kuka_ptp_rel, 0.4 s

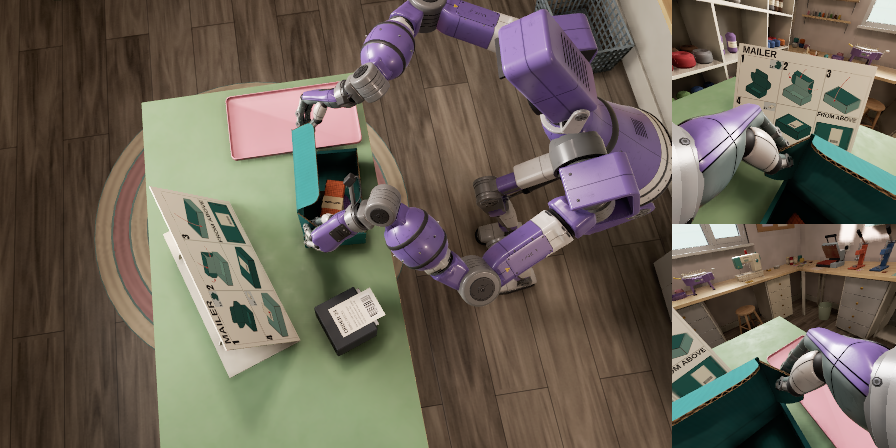R joints 128 37 -81 94 49 -80 124, 692 -125 985, 45 44 -78, 62 -78 -8, 0, tips 14 41 124, 19 54 125, 4 53 125, -12 52 122. L joints 102 27 -41 88 33 -88 92, 711 131 982, 38 -50 -78, -73 -68 8, 0, tips 15 -39 124, 21 -51 126, 5 -52 124, -13 -50 122. Torso joints 299. Base. Camera 706 690 2435, -4 -36 -93, -99 15 -2

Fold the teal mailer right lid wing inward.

R: PTP_REL {A1 -0.23, A2 -5.12, A3 -1.60, A4 2.27, A5 -5.43, A6 -11.68, A7 20.35}
R: GRIP(0.1)
L: PTP_REL {A1 -1.83, A2 -2.93, A3 -2.48, A4 5.83, A5 -10.89, A6 -8.78, A7 19.05}
L: SET_middle({middle_x 0.7, middle_y 0.3, middle_z 1.3})
